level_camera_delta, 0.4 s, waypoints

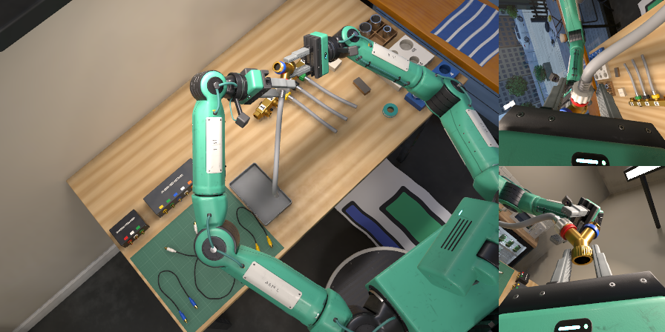R 1 994 654, -75 -34 -56, -4 -83 56, 33. L -16 984 584, 83 51 22, -54 84 9, 50. Camera 2332, -10 93 36, 99 11 0

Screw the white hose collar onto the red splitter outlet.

R500499500499500500467 L500499500484504395500
